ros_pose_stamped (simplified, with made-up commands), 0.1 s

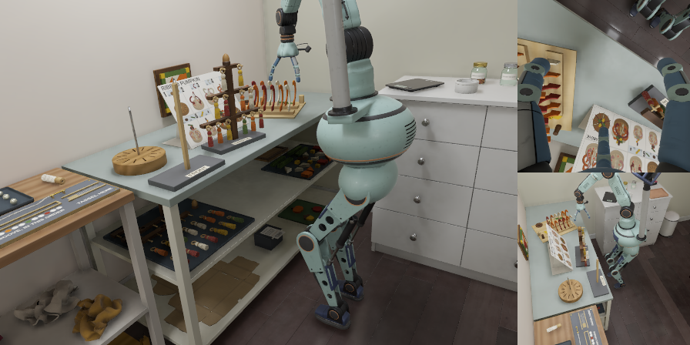R 354 -225 981, 0 0 -100, 0 100 0, 142, tips 0 -82 147, 71 41 147, -71 41 147. Base. Camera -549 1276 1283, 55 -74 -40, -82 -57 -7
pose: {position: {x: 0.3538, y: -0.2248, z: 0.9805}, orientation: {x: 0.000, y: -1.000, z: 0.000, w: 0.000}}
gripper: {position: 0.1421}
thumb: {thumb_x: 0.0000, thumb_y: -0.0818, thumb_z: 0.1467}
index: {index_x: 0.0707, index_y: 0.0408, index_z: 0.1467}
middle: {middle_x: -0.0707, middle_y: 0.0408, middle_z: 0.1467}
base: {forward: 0.0000, left: 0.0000, turn_left: 0.000}

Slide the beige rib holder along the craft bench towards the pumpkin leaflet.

pose: {position: {x: 0.3532, y: -0.2306, z: 0.9785}, orientation: {x: -0.013, y: -1.000, z: -0.002, w: -0.004}}
gripper: {position: 0.1336}
thumb: {thumb_x: 0.0000, thumb_y: -0.0708, thumb_z: 0.1467}
index: {index_x: 0.0617, index_y: 0.0358, index_z: 0.1467}
middle: {middle_x: -0.0617, middle_y: 0.0358, middle_z: 0.1467}
base: {forward: -0.0001, left: 0.0000, turn_left: 0.000}
